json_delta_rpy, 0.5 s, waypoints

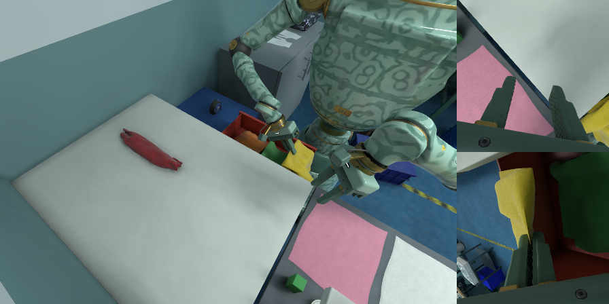R 298 -77 777, -3 68 -73, 3 -73 -68, 3. L 516 57 944, 29 -26 -92, -78 -62 -8, 40. Base. Camera 854 4 1405, -50 -34 -79, -61 79 4

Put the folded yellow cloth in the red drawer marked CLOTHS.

{"right": {"position": {"x": 1.5, "y": -61.5, "z": -19.2}}, "base": {"forward": -0.1, "left": 0.0, "turn_left": 0.0}}
